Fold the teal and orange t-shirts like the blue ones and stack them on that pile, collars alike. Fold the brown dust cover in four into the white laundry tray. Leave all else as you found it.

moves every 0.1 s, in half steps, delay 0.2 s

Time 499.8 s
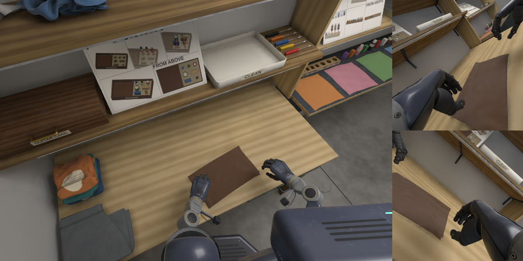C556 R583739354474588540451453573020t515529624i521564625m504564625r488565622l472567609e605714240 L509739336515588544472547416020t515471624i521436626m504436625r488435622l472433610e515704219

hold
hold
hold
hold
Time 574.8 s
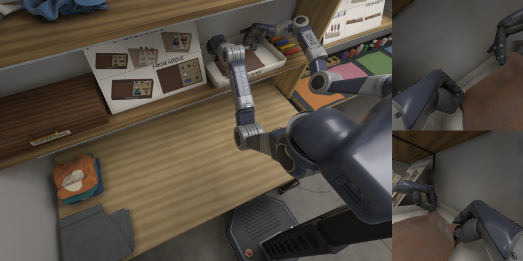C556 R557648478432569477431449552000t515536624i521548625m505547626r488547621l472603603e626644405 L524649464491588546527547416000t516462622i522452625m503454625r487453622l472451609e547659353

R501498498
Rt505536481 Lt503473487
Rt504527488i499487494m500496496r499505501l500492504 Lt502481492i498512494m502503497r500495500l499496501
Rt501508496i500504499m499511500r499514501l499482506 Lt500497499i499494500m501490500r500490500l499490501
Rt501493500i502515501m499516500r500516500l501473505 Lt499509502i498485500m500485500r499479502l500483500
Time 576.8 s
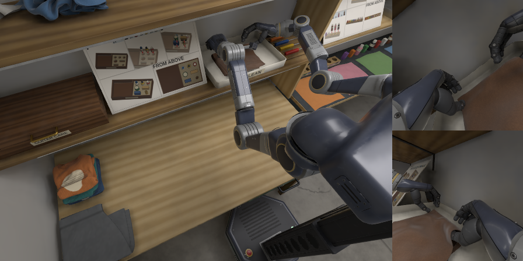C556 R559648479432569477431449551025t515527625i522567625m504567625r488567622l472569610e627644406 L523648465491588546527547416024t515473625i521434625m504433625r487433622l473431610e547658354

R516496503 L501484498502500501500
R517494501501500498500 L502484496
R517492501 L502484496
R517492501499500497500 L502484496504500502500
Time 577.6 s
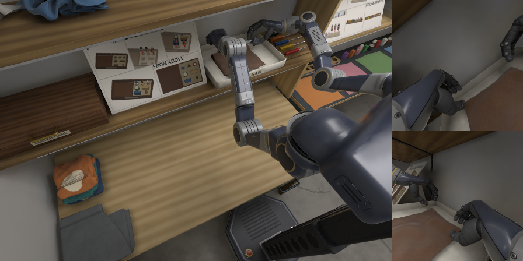C556 R565646482433571477430451552025t515527625i522567625m504567625r488567622l472569610e629642408 L523642465490587548526549417024t515473625i521434625m504433625r487433622l473431610e546656356

R512486497498500499500 L503486493505500502500
R513486495 L504488491
R511486496 L502488490504500502500
R509486495 L502488490
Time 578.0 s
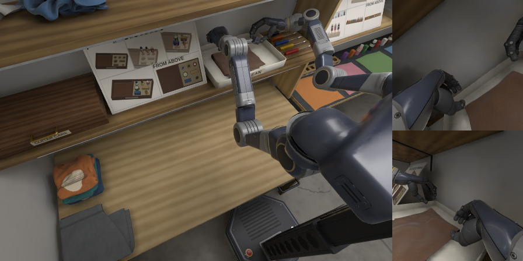C556 R568644482434571476430452552025t515527625i522567625m504567625r488567622l472569610e630642409 L524639464489586551526552418024t515473625i521434625m504433625r487433622l473431610e546657356

R507488494 L503492493504500502500
R504492495498500499500 L502494495
R503496497
hold
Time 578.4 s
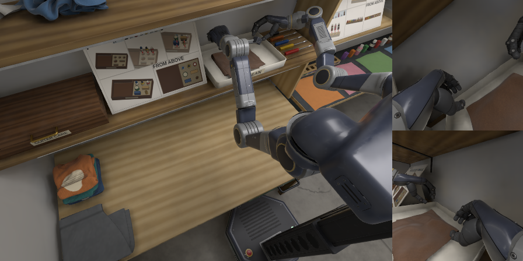C556 R570641482434571476430452552025t515527625i522567625m504567625r488567622l472569610e631642410 L524637463488584553525554420024t515473625i521434625m504433625r487433622l473431610e546657355

hold
R500498496
Rt500496500i499504500m500504500r500504500l500504500 L500498496t500504500i500496500m500496500r500496500l500496500
R497498492503500499500t500488500i499512500m500512500r500511500l500512500 L501498494498500499500t500513500i500487500m500488500r500488500l500487500
R495498487503500497500t500480500i500520500m500520500r500515500l500520500 L504498491t500520500i500480500m500483500r500484501l500480499
R491496481504498495500t500475500i500524500m500519501r500520500l500519498 L508498488496500498500t500525500i500476500m500476500r500479500l500481498
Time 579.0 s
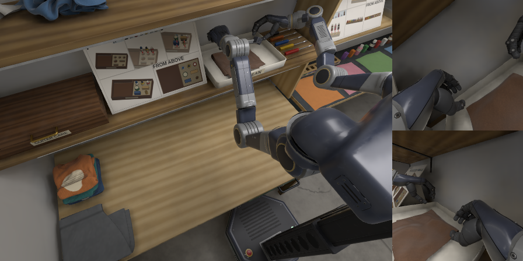C556 R570641482434571476429452552027t515526625i521568625m504567625r488568622l472570610e631641410 L524637463488584553525554420026t515473625i521433625m504432625r487432622l473430610e547658355

R489494475505498494500t500481500i500518500m500518500r500517500l501512497 L508500486495500498500t500522500i500481501m500478501r500479501l500483495
R486496472506498492500r500514499l500508497 L507498484493500497500t500516499m500484500r500482499l500490496
R486498472507498490500l500505498 L508498482493500497500i500493499l500493497
R486496472507498490500 L510500483493500497500i500496499
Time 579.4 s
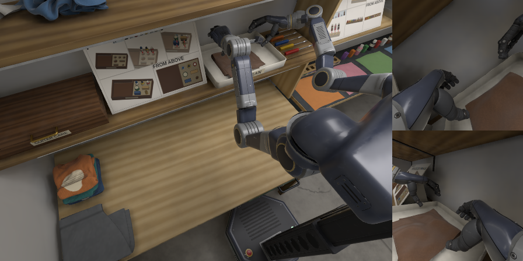C556 R569641479437574478427453550077t515500625i521594626m504591626r488590622l472593608e630643408 L526637461489586550526551418080t515501625i521405626m504406626r487408623l472405607e547657355

R487496470506498492500 L509502484490500498500
R489496471506498492500 L509500484490500498500
R489498471506498492500 L512500483493500497500
R490498469508498493500 L510502483493500497500
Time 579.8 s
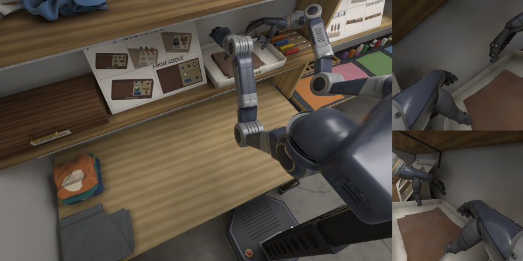C556 R566641473442579481424456547085t515497625i521597626m504596625r488597621l472597606e628646405 L527638458491589544527545415095t515508624i521398625m504399625r487398621l472399604e547657356

R492498470509498491500 L507502484491500496500
R492496470507498490500 L509502484493500497500
R492498470506498492500 L509504484494500499500
R494502471506498492500 L509510484492500499500
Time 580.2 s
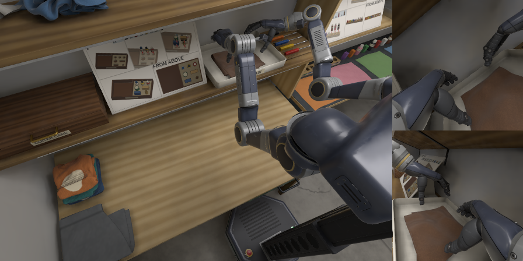C556 R564641467448584485420458544085t515497625i521597626m504596625r488597621l472597606e627649402 L530639455493592539529539412095t515508624i521398625m504399625r487398621l472399604e547656356

R494504471505496494500 L509510484493500497500
R495510472505494494500 L508514482495500498500
R495514472505494494500 L508518482494500499500
R495518472504496495500 L509520484494500499500
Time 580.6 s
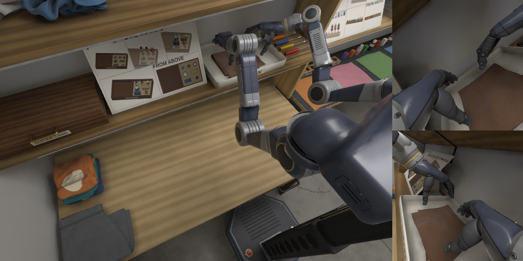C556 R562641461453588488417461540085t515497625i521597626m504596625r488597621l472597606e626651399 L532641452495594534529534411095t515508624i521398625m504399625r487398621l472399604e548657356

R498520471504496495500 L508520486495500498500
R499522473505496494500 L508520486495500498500
R498520475504496495500 L508518486495500498500
R500516480503496497500 L505516489
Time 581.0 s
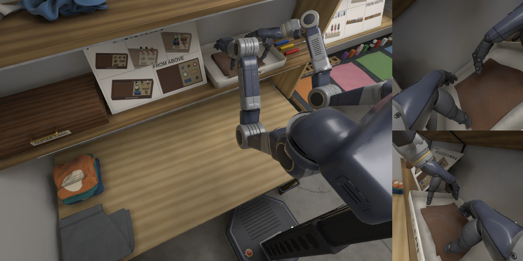C556 R561645456458590489414464536085t515497625i521597626m504596625r488597621l472597606e627654396 L533645448496595530530529409095t515508624i521398625m504399625r487398621l472399604e549659354

R500512487 L503510493498500499500
R500504491501498498500 L502504495
hold
hold
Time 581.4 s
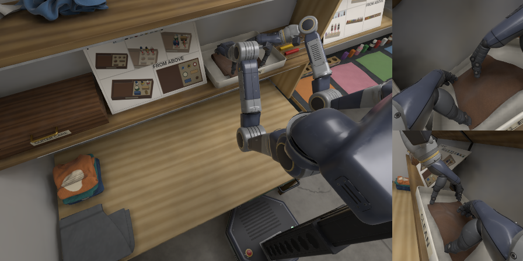C556 R561649452460591491412465533085t515497625i521597626m504596625r488597621l472597606e628657393 L534649447497596527530527408095t515508624i521398625m504399625r487398621l472399604e549660352

hold
R501500498 L501502498
R502504496 L502506496
R502506496 L502510496
L503510497
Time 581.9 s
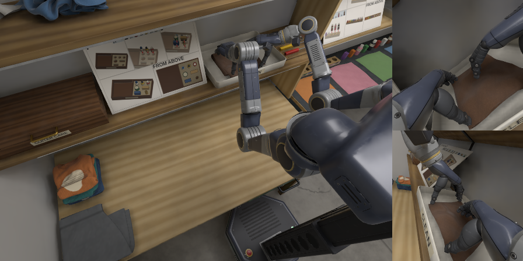C556 R561650452461592491412466532085t515497625i521597626m504596625r488597621l472597606e628657393 L535649446497596527530526408095t515508624i521398625m504399625r487398621l472399604e549660352

R500500496 L503508499
R500500496 L503506499
R502502496 L502504496
L502502496
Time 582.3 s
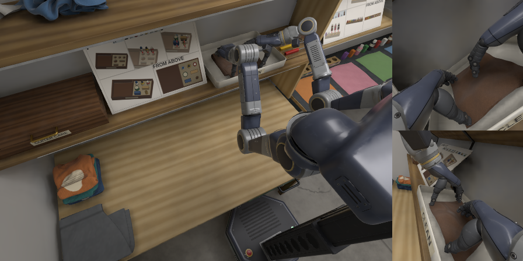C556 R561651452461592491412466532085t515497625i521597626m504596625r488597621l472597606e628658392 L535651446497596527530526408095t515508624i521398625m504399625r487398621l472399604e550661351

L502502496
L502504496
R501500498 L503504499
L503504499
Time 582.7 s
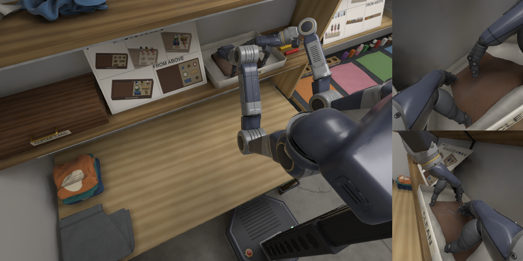C556 R561651451461592491412466532085t515497625i521597626m504596625r488597621l472597606e628658392 L535652446497596527530526408095t515508624i521398625m504399625r487398621l472399604e550662350

R501502498
L502504496
hold
Lt501500500
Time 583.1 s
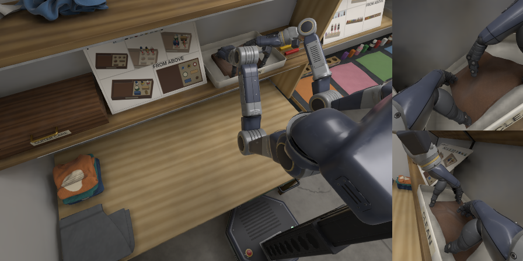C556 R561651451461592491412466532085t515497625i521597626m504596625r488597621l472597606e628658392 L535653446497596527530526408095t515508624i521398625m504399625r487398621l472399604e550662350

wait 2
R499500497
R498504499
R498506499
R501504498
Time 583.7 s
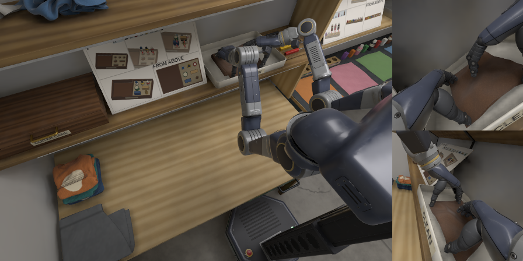C556 R561652451461592491412466532085t515497625i521597626m504596625r488597621l472597606e628658392 L535653446498596527530526408094t515508624i521398625m504399625r487398621l472399604e550662350

R501502498
R501504498
hold
hold
Lt502501500
Rt499499499
Lt502501499
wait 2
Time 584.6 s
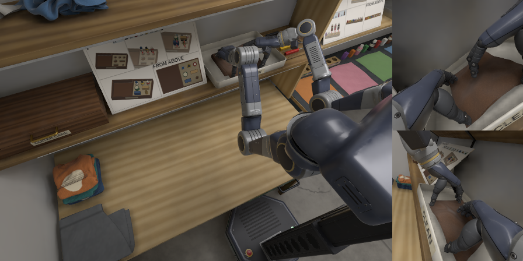C556 R561653452461592491412466532085t515497625i521597626m504596625r488597621l472597606e629658392 L535653446498596527530526408094t515508624i521398625m504399625r487398621l472399604e550662350

Lt501500500
Lt501499501
R503504499 Lt501496501
R504504500 Lt501496501
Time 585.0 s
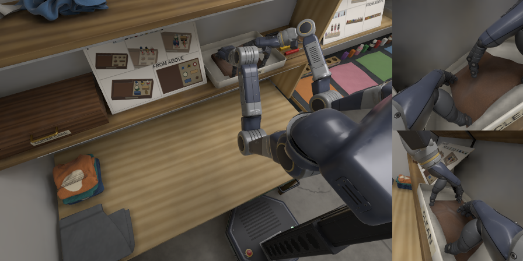C556 R561653452461592491412466532085t515497624i521597626m504596625r488597621l472597606e629658392 L535654446498596527530526408095t516508623i521398625m504399625r487398621l472399604e550662350

R506504501
R507504503
R509504504 Lt500498500
R509504504
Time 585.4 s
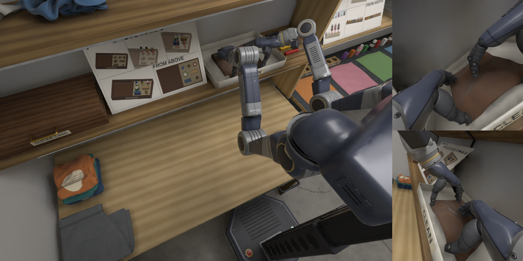C556 R561653452461592491412466532084t516498624i521597626m504596625r488597621l472597606e629658392 L535654446498596527530526408092t516506624i521398625m504399625r487398621l472399604e550662350

R509504504t497497500
R511504505 Lt499499500
R512504503t496496500
R510506502
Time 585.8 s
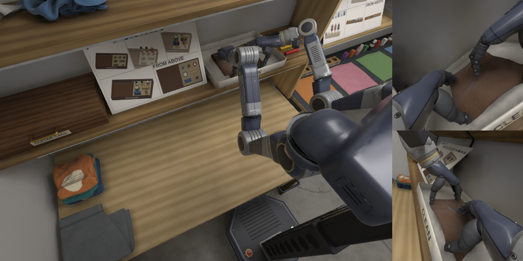C556 R563653453461592491412466532083t517499625i521597626m504596625r488597621l472597606e629658392 L535654446498596527530526408092t516505624i521398625m504399625r487398621l472399604e550662350

R509506504t496495499
R509508504
R509508504
R510508502t495494498
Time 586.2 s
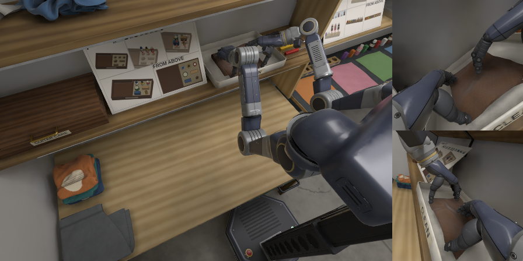C556 R564653454461592491412466532083t516499625i521597626m504596625r488597621l472597606e630658393 L535654446498596527530526408092t516505624i521398625m504399625r487398621l472399604e550662350

Rt495493498
Rt495493498 Lt499499501
R504506500t495493498
Rt495493498
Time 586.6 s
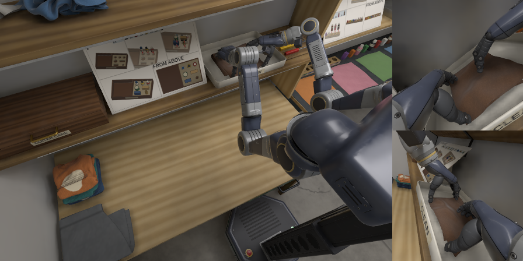C556 R565653454461592491412466532083t516499625i521597626m504596625r488597621l472597606e630658393 L535654446498596527530526408092t516505624i521398625m504399625r487398621l472399604e550662350

Rt495493498
Lt498499500
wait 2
R504502502t497495499 L500504500
R504498502 Lt499499500
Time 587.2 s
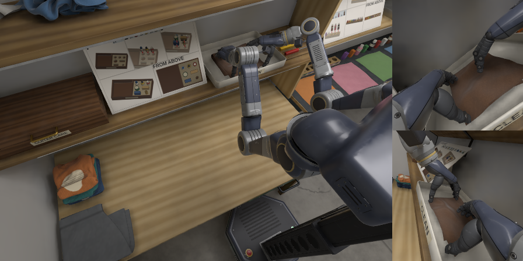C556 R565653454461592491412466532086t514496624i521597626m504596625r488597621l472597606e630658393 L535653446498596527530526408091t515505625i521398625m504399625r487398621l472399604e550662350

R503492499t499497499 L501506498
R503486499t501500500
R503480499t503504501 L499504497
R504480500t503505501 L497504497t500499500
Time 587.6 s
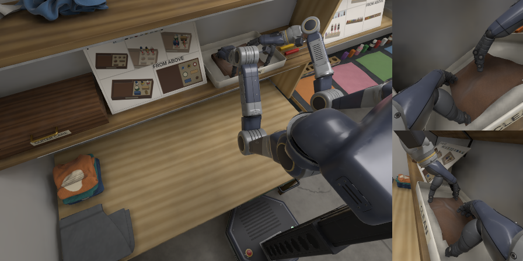C556 R566651455461592491412466532090t512492623i521597626m504596625r488597621l472597606e630657394 L536654446498596527530526408092t514505624i521398625m504399625r487398621l472399604e550662350

R504482500 L495504496
R504484500 L494504495t500499500
R504486500 L493504497t500499500
R504488500 L491504496
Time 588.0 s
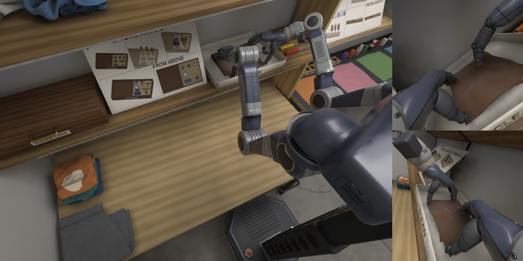C556 R567648455461592491412466532086t514496624i521597626m504596625r488597621l472597606e630656395 L535654446498596526530526408091t515505624i521398625m504399625r487398621l472399604e550662350

R503490499 L492504494
R503490499 L492504494
R503490499 L490504493t498500500
R503492497 L490504493
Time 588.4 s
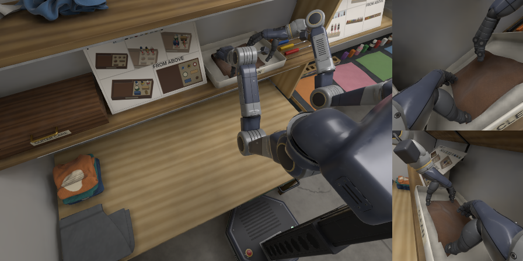C556 R568645455461592491412466532085t515497624i521597626m504596625r488597621l472597606e629655397 L534654446498596527530526408090t517504624i521398625m504399625r487398621l472399604e550662350

R503494497 L492504494
L492504494t497500500
R501496498 L491504496
L491504496
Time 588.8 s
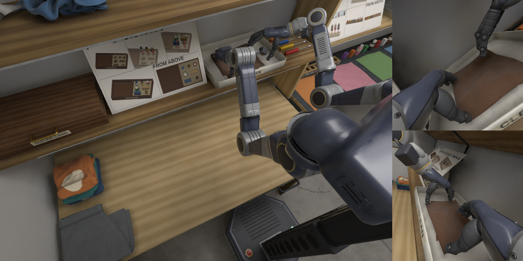C556 R568644456461592491412465532085t515497624i521597626m504596625r488597621l472597606e629654397 L532654445498596526530526408090t517503625i521398625m504399625r487398621l472399604e549662349

R501498498 L494504495t497500500
L495504496
hold
L497504497
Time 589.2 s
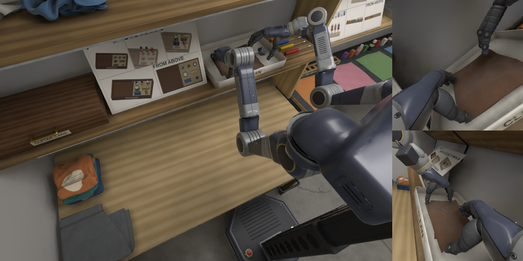C556 R569644456461592491412466532085t515497624i521597626m504596625r488597621l472597606e629654397 L531654445498596526530526408090t516503625i521398625m504399625r487398621l472399604e549662349

hold
Lt497501499
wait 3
R498500499
Lt498500500
hold
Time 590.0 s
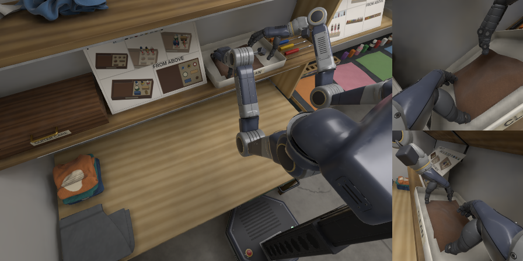C556 R569644456461592491412466532085t515497624i521597626m504596625r488597621l472597606e629654398 L531654444498596526530526408090t515503624i521398625m504399625r487398621l472399604e549662349

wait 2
R494498493501500498500
R489500491
R483502488503498497500
R480504486504496495500
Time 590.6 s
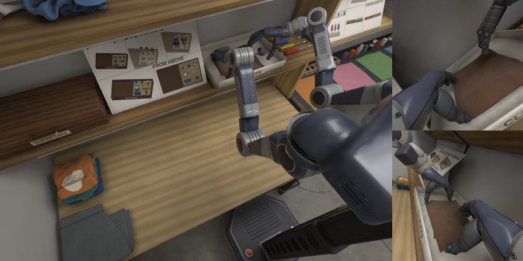C556 R568644456461592491412466532085t515497624i521597626m504596625r488597621l472597606e629654398 L531654444498596526530526408090t515503624i521398625m504399625r487398621l472399604e549662349

R478504486503498493500 Lt499501500
R478506486503498493500
R480508486505496494500
R482510487505496494500
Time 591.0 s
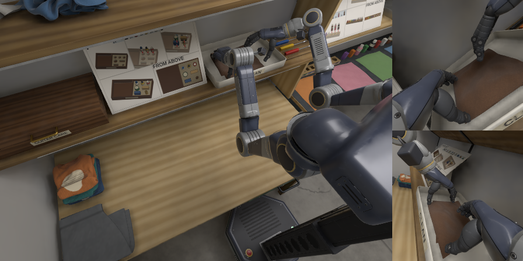C556 R565644454464593492410468530085t515497624i521597626m504596625r488597621l472597606e628654397 L531654444498596526530526408090t515503624i521398625m504399625r487398621l472399604e549662349

R482512487503498493500
R484512486503498493500
R486514487502496495500
R487516490504496495500
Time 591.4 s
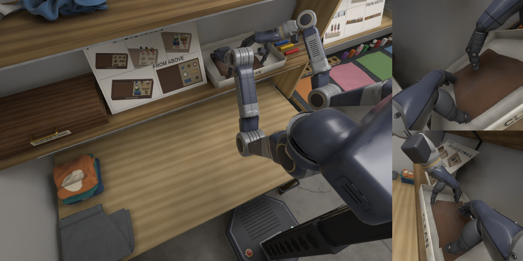C556 R560647451470595494408472527085t515497624i521597626m504596625r488597621l472597606e626654396 L531654444498596526530526408090t515503624i521398625m504399625r487398621l472399604e549662349

R491518491504496495500 L499504497t499501500
R493518492502498495500
R496514494502498496500
R498510495
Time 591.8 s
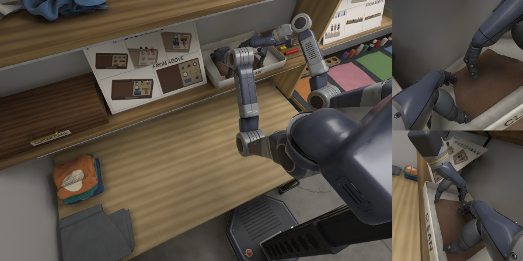C556 R557651449474596496406476524085t515497624i521597626m504596625r488597621l472597606e626655395 L531654444498596526530526408090t515503625i521398625m504399625r487398621l472399604e549662349

hold
R499500497501500498500 Lt499501500
hold
hold
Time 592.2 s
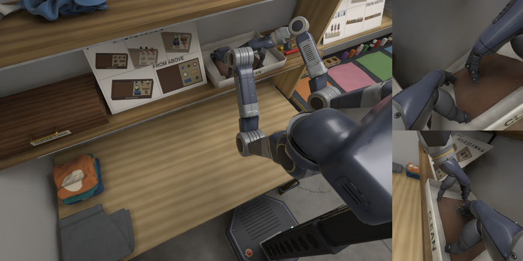C556 R557653448476597497405477523085t515497624i521597626m504596625r488597621l472597606e626655394 L531654444498596526530526408090t515503625i521398625m504399625r487398621l472399604e549662349

hold
R501500498 Lt500501499
R501504498
R501506498
R501506498
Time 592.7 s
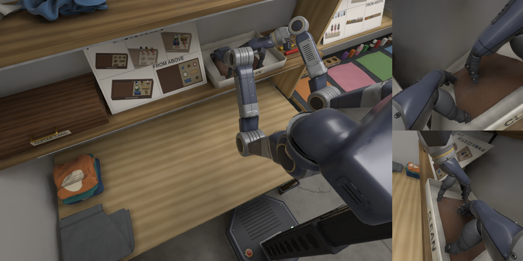C556 R557653448477597497405478523085t515497624i521597626m504596625r488597621l472597606e626655394 L531654444498596526530526408090t515503625i521398625m504399625r487398621l472399604e549662349

R501506498
hold
hold
Lt499501500
Rt501500501
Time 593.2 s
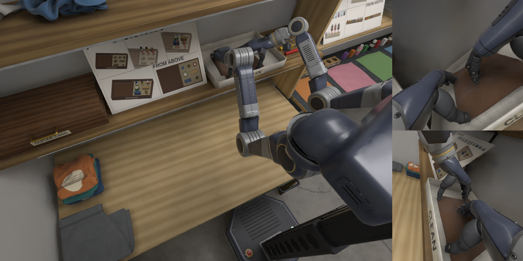C556 R557654448477597497405478523085t515497624i521597626m504596625r488597621l472597606e626655394 L531654444498596527530526408090t516503624i521398625m504399625r487398621l472399604e549662349

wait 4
R502504496
Rt500499499
R499504497
Rt501498499
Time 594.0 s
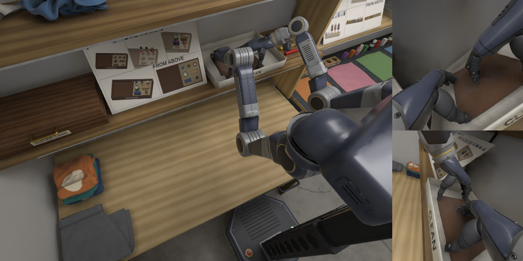C556 R557654448477597497405478523084t515498625i521597626m504596625r488597621l472597606e626655394 L531654444498596526530526408090t516503624i521398625m504399625r487398621l472399604e549662349

hold
hold
hold
R502504496
hold
R501504498
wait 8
Rt500499501
hold
hold
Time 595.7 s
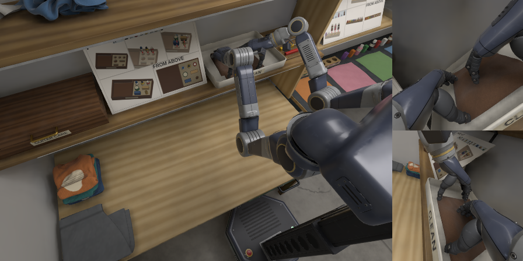C556 R557654448477597497405478523085t515497624i521597626m504596625r488597621l472597606e626655394 L531654444498596526530526408090t516503624i521398625m504399625r487398621l472399604e549662349

hold
Rt500499499
hold
hold
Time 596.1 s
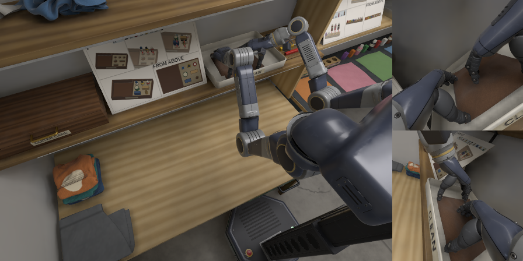C556 R556654448477597497405478523085t515497625i521597626m504596625r488597621l472597606e626655394 L531654444498596527530526408090t516503624i521398625m504399625r487398621l472399604e549662349

Rt500499499
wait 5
Lt500501500
Rt500499501
hold
hold
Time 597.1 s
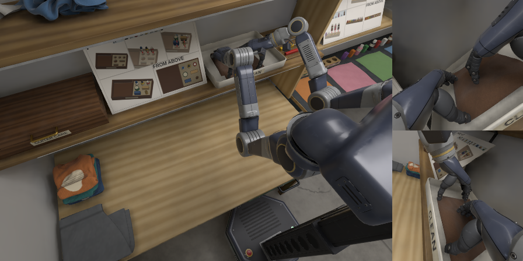C556 R557654448477597497405478523085t515497624i521597626m504596625r488597621l472597606e626655394 L531654444498596526530526408090t516503624i521398625m504399625r487398621l472399604e549662349

L499504497
L496504498
L495504498
Rt500499499 L495504498
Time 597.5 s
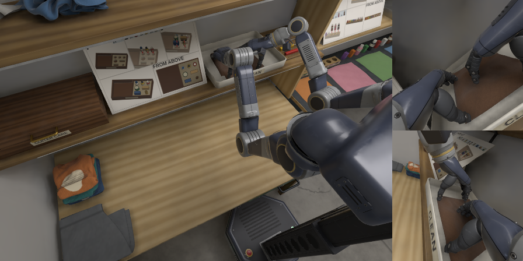C556 R556654448477597497405478523085t515497625i521597626m504596625r488597621l472597606e626655394 L531654444498596527530526408090t516503624i521398625m504399625r487398621l472399604e549662349

L493504497t498500500
L491504496
L490504498t497500500
L490504498
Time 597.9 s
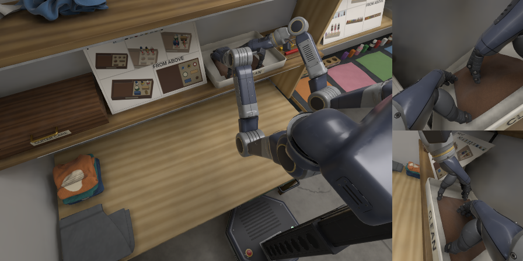C556 R557654448477597497405478523085t515497624i521597626m504596625r488597621l472597606e626655394 L530654444498596527530526408090t518504624i521398625m504399625r487398621l472399604e548662349

Rt499499500 L489504495t496500499
L489504495
Rt499499500 L491504496
L492504499t497501500
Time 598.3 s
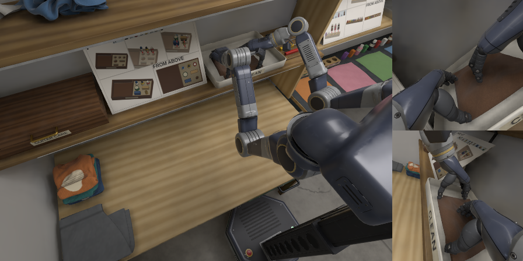C556 R557654448477597497405478523085t515497624i521597626m504596625r488597621l472597606e626655394 L529654444498596526530526408090t517503624i521398625m504399625r487398621l472399604e548662349

L492504499
L493504497499502502500t497500500
hold
L496504498
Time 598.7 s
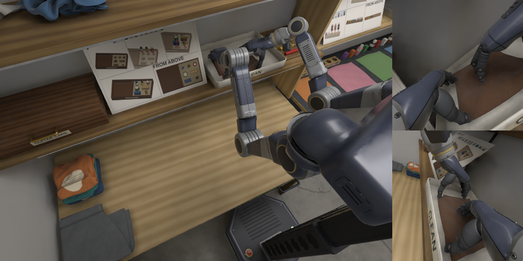C556 R557654448477597497405478523085t515497624i521597626m504596625r488597621l472597606e626655394 L527654444498596526530526408090t516504624i521398625m504399625r487398621l472399604e548662349

L496502498
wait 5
Rt499499500
Lt499500500
hold
hold
hold
hold
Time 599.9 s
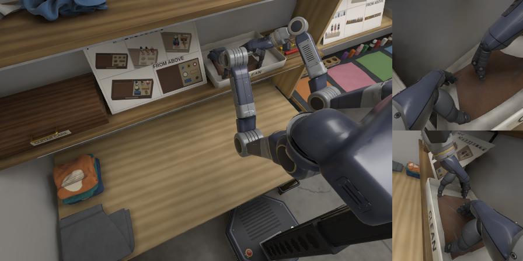C556 R556654448477597497405478523085t515497624i521597626m504596625r488597621l472597606e626655394 L526654444497597526529526408090t515503624i521398625m504399625r487398621l472399604e547662349

hold
hold
Lt499501500
Rt499498499
hold
Lt500501500
hold
Rt498499500
hold
hold
hold
Rt499499500
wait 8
Lt500501500
hold
hold
R503498499501500503500 L501498498
R503488497500502504500 L501490498502500501500
R503476497500504504500 L500480500504500502500
R503468497502504505500t501501500 L503472499505500502500t500502500
